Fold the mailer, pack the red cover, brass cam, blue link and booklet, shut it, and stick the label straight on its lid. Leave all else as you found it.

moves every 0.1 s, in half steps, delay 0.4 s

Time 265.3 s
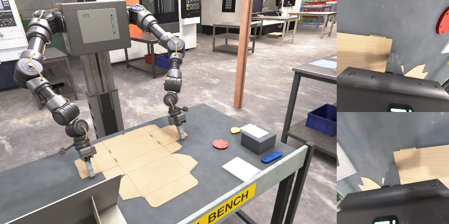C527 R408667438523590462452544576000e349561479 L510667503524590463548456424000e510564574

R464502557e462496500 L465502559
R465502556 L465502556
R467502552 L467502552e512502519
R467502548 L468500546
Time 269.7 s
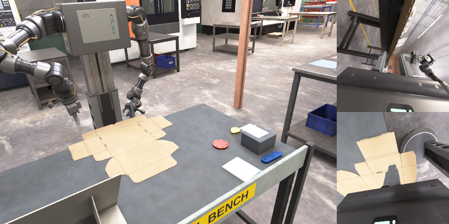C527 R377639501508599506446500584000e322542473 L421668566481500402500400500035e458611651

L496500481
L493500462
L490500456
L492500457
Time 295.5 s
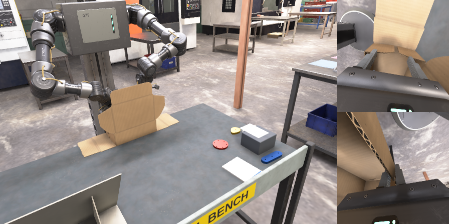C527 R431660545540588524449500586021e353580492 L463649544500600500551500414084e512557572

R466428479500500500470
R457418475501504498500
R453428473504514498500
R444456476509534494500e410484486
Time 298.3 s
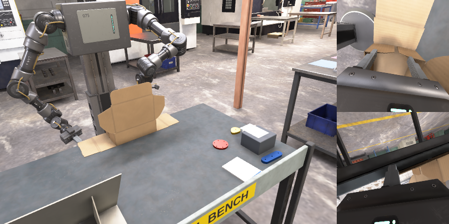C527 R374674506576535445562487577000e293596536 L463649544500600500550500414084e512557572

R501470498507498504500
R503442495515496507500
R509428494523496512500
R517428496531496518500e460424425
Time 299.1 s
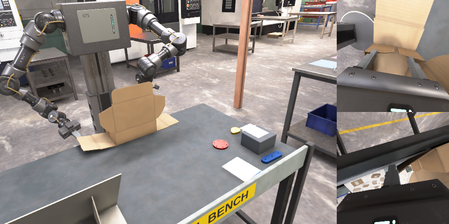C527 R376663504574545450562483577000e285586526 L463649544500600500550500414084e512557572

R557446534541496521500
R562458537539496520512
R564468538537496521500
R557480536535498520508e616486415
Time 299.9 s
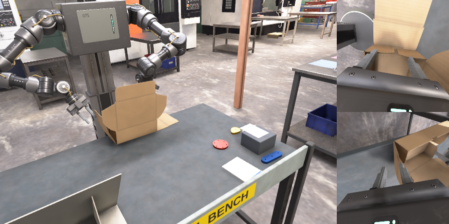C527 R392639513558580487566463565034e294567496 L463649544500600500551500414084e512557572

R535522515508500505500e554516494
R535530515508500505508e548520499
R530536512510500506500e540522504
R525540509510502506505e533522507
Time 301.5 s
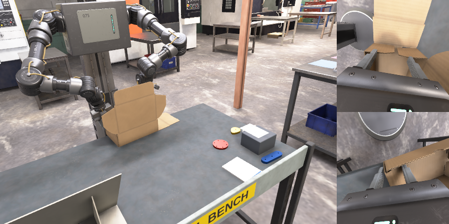C527 R409657523513598515583481553046e347573486 L463649544500600500551500414084e512557572

R486518491503498514500
hold
R488514493e508496498
R488510493e510490495
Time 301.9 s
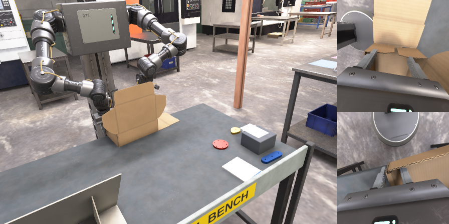C527 R407662521495598519584494553034e360573488 L463649544500600500551500414084e512557572

R488508493e510488495
R492506495e509490496
hold
hold
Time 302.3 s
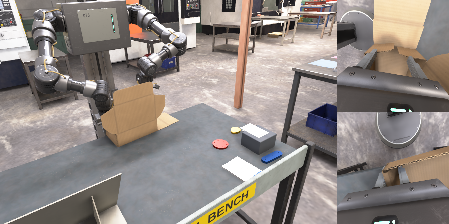C527 R407663521489597522584497555026e362572488 L463649544500600500551500414084e512557572

hold
hold
hold
R497510498500502504514
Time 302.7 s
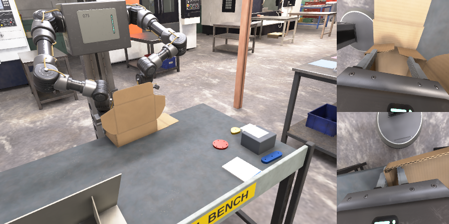C527 R406663521489597521583497555021e363570487 L463649544500600500551500414084e512557572

R497514498
R498516499
R502518501501504503495
R502506501500502500475
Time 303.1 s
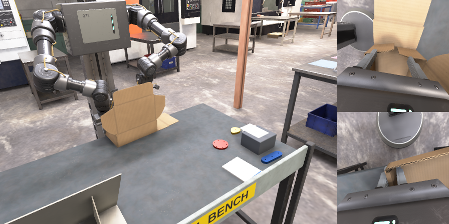C527 R405663520489597521583498555017e363570486 L463649544500600500551500414084e512557572

R502498501
R500496500
R503494499
R506492499
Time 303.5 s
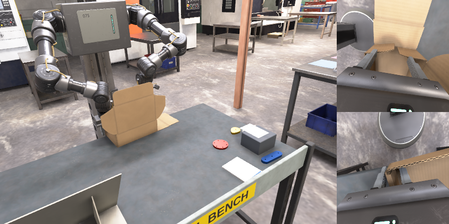C527 R405665520486597520584500555032e364571488 L463649544500600500550500414084e512557572

R506490499
hold
hold
hold
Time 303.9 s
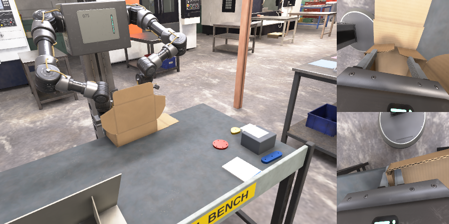C527 R404665520486597520583501555009e364571488 L463649544500600500550500414084e512557572

R506508499506506499507
R506518499512506500500
R504524500514506504500
R503526499512504507507
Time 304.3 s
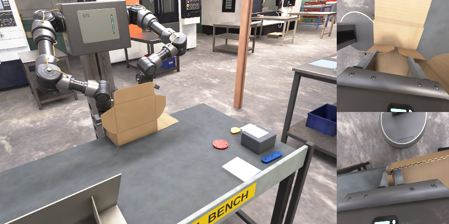C527 R404664520485597519583502556009e365570488 L463649544500600500550500414084e512557572

R503524499509502501500
hold
R502518501508504503500
hold
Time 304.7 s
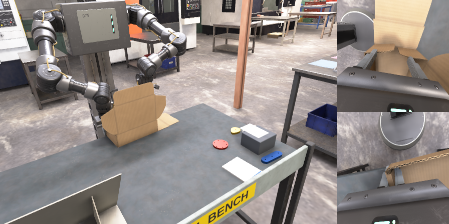C527 R405666520483596524583501555010e366571489 L463649544500600500550500414084e512557572

hold
L501482498500498500500e506470487
L501458503499494502460e514450485
L500456512491480506460
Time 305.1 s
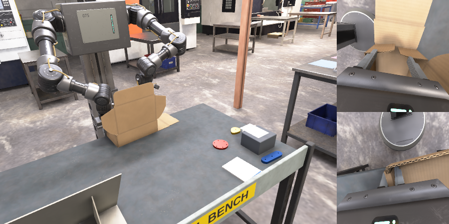C527 R405667520484596524583500556010e366571489 L463649544500600500550500414083e512557572

R495516504 L497474527484464514460
R494516510508504505500 L499494539478450519460
R490518520508508505500 L498506548473440523460
R487518527508512505500 L496510552471436527460
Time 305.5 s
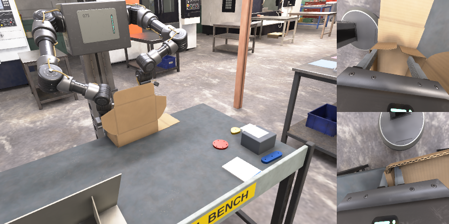C527 R406667520484596524584500555010e366571489 L463643545499600499554499416083e513551570

R482518531508510505500 L494510551471434527467
R483516527 L494508546473440523500e526554656
L497506543476446520500e510550660
L500506538477450518500
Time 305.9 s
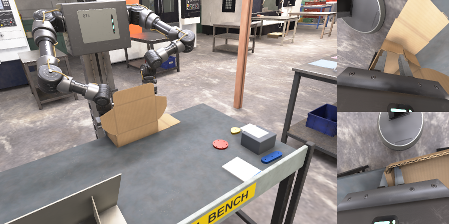C527 R406667521485596525586500551010e365572489 L462642554489597479582497443025e524556586

L502504534479454518500
L504504535480456516500
L507508533477458514500
L514518537473456513500
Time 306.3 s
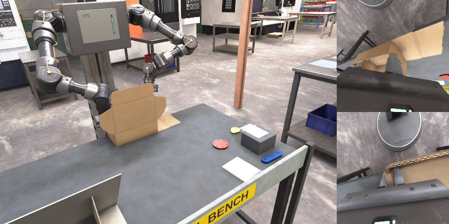C527 R405667523486596525588500548010e364573489 L461644564487589457598506483000e530567619

L525530539469458509500
L539546539463466498500
L551562535458476488500
L562576530455488478500e451528528
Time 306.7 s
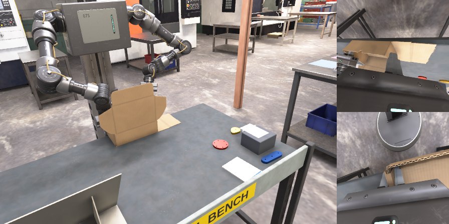C527 R405667523486596525587500548010e364573489 L461645571492582443598516509000e522578649

L562586525455498474500
L548584509461500475500
L533574493471500479500
L524550473482500487500
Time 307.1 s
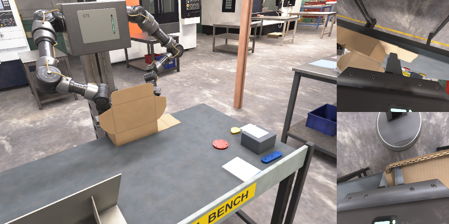C527 R405667523486596525587500548010e364573489 L470656580509562422593522529000e509584667

L522528457491500492500
L522506455
L520494461
L511494479
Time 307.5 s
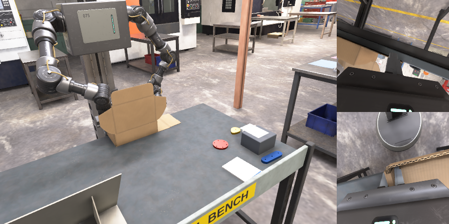C527 R405667523486596525588500548010e364573489 L480672582517538409596514524000e496594666

hold
L498500499
hold
L502492497502502501500
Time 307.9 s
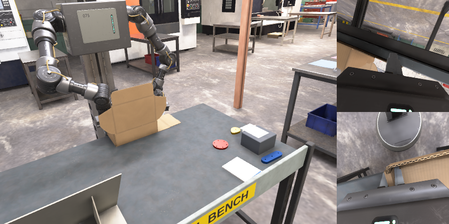C527 R405667523486596525587500548010e364573489 L484673573518535408596513524000e494597661

L506464490507506504500e551468502
L511436483512508510500e582442505
L512424474523506517500
L503430473529506521500
L491430473533506523500
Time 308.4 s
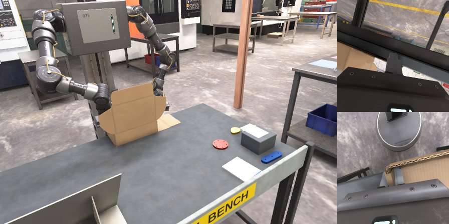C527 R405667523486596525587500548010e364573489 L485673573518536408596513523000e496597660

L479430473536504525515
L467432470536504525500
L456436468538504526525
L445446463538504526500e552458414
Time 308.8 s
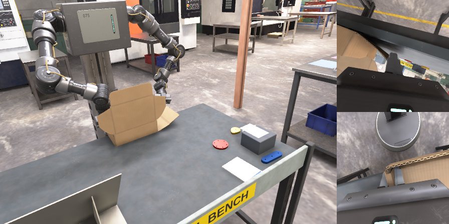C527 R405667524487596526588499547010e363573489 L486659569509551414596520522000e513583661

L440456460536504525522e545466384
L440470460534502524500e531474366
L444480465533502523508
L455488469525500516500
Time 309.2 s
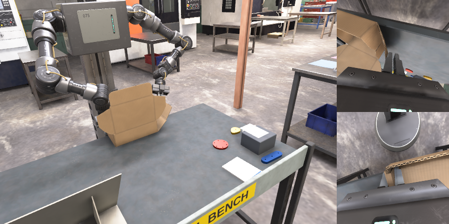C527 R405667524487596526588499547010e363573489 L479645564495572431591531526013e526571655

L462494474520500510507
L466504476515500507500
L468512475510500506506
L470522476508500505500
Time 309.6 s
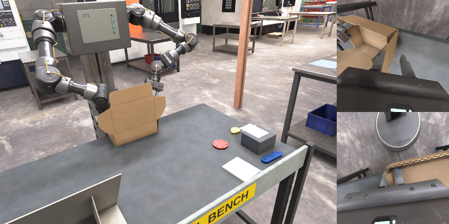C527 R405667524487596526588499547010e363573489 L467638556480584450586540533042e532565630

L472530477508500505508
L476536478508500505500
L480540483508500505505
L487542487511498505500
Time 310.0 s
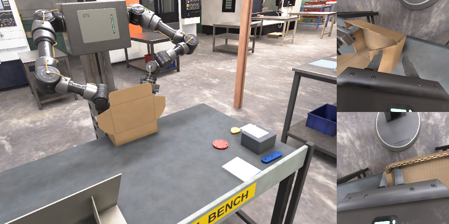C527 R405667524487596526588499547010e363573489 L461638553476588459584540537054e530566614

L489542491515498502500e480510464
L496540495522498495500
L499540497527498491490
L502536501532498487500
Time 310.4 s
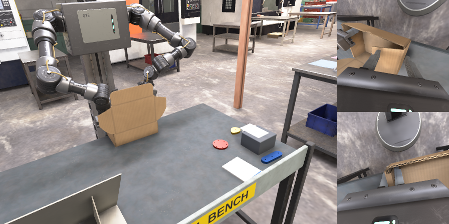C527 R405667524486596525588500548010e363573489 L455645548472589465582541539067e526570608

L505530503535500486479
L505528503534502488500
L503530502530502490490
L508530505529500492490
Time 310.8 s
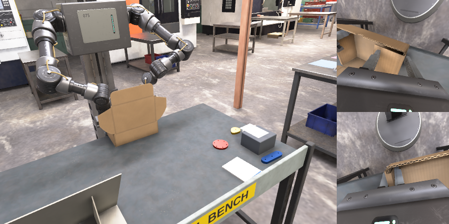C527 R405667524486596525588500548010e363573489 L454653548474594478582533546067e521571598

L508532505525500494494
L513534506521502497500
L513530506518502497466
L510518504511502498500
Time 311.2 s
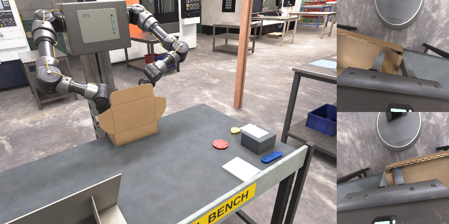C527 R405667524486596525588500548010e364573489 L456658549484599503585513551039e512570583

L510512506
L508510505
L507508504
L507504504
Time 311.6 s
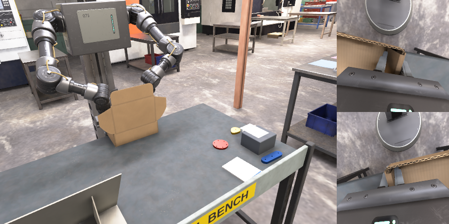C527 R405667524486596525588500548010e364573489 L458663550486597519586502551029e505571576

L505502503
hold
hold
hold
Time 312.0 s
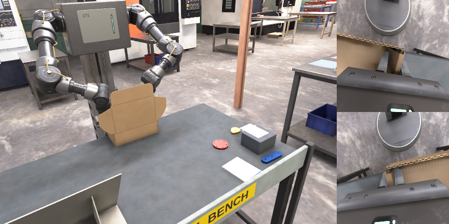C527 R405667524486596525588500548010e364573489 L458663550486597519586503551024e506570576

L500504500
hold
L495504497502498501524
L495508497
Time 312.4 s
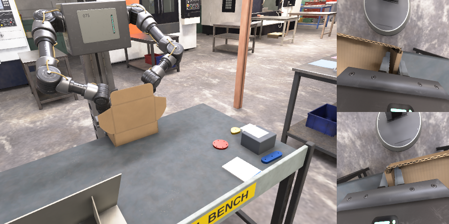C527 R405667524486596525588500548010e363573489 L459663551486597519586502550015e506570576

L498512496
L501510498500500500500
L500506500500500500467
hold
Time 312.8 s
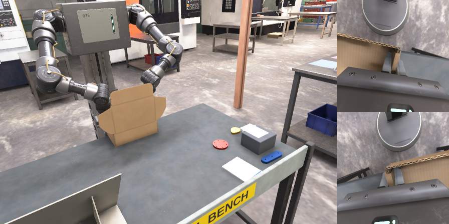C527 R405667524486596525588500548010e363573489 L459663551488597521586500551011e505570575

L499498497
L499496497
L499494497
L496492495
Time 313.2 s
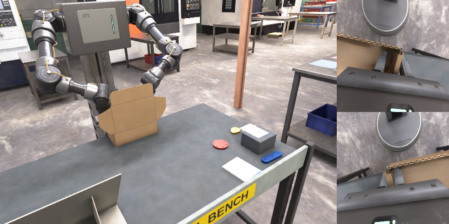C527 R405667524486596525588500548010e363573489 L459665551488597521586500551033e504571575

hold
hold
hold
L496506495501500506507
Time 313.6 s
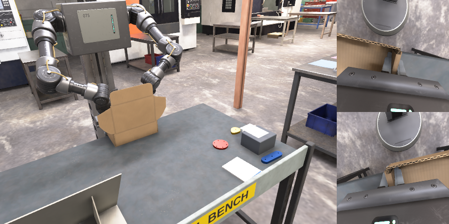C527 R405667524486596525588500548010e363573489 L459665551488597521586499551009e504571575

L497516493506500509500
L496524495511498509500
L497526493510498506500
L497522493
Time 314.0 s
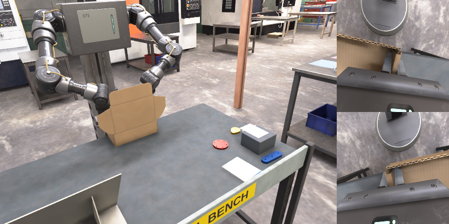C527 R405667524487596526588500548010e363573489 L459664551489597522586499551009e504571575

L498520496506498506507
hold
hold
hold
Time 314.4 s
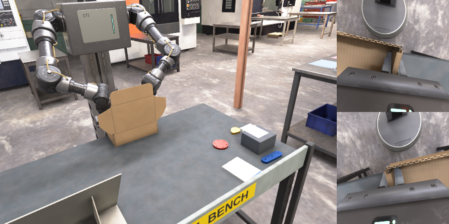C527 R405667524486596525588500548010e364573489 L459666551486596526586499550010e502572574

hold
R502504494505496503490 L501506491505496503490
R511492479 L507492485
R520480468503494502500 L512480481503496502500e507480488
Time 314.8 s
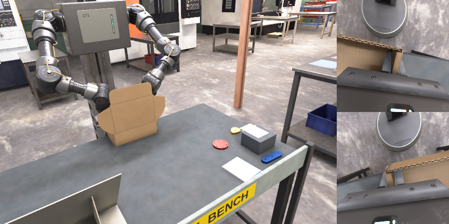C527 R405667524486596525588500548010e364573489 L459667551486596525587500550010e502572574

R524474466498494499500 L513472482498496499500
R525468468495496497500 L511468486495500497500
R521468471495498497500 L508470491494502498500e513474494
R517480480497500498500 L505484496e510480495
L499498502500504500500
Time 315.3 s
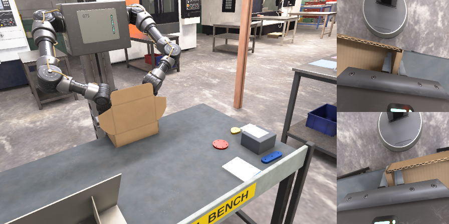C527 R406665520484595527586500551009e366571488 L461665549484595526585500552009e503570573

R504498493
L497504505
B501500501
B508500507
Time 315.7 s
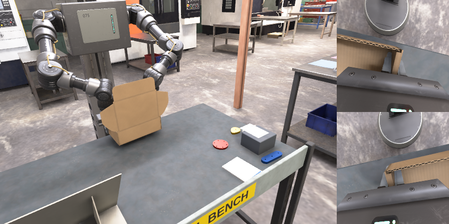C527 R410660515485596523584500554009e368567487 L463659546485596523584500555009e506565572

B521500518
B536501527
R514502490 B547501533
R514502491 B554501538
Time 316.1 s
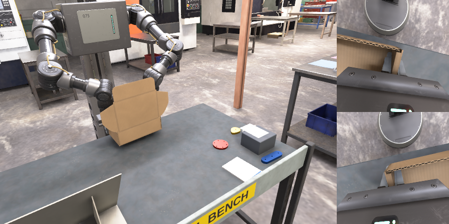C527 R410660514485596524584500554009e369567486 L463659545485596523583499555009e506565571

B556501542
B552501542
B545501538
B533501528
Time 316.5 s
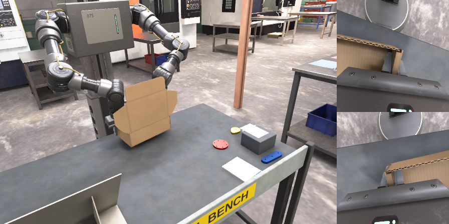C527 R427660505483596522579500562009e388567474 L477659541483596522578499562009e517565571

B519500516
B509500502
R496494501 B511500487
B522499471
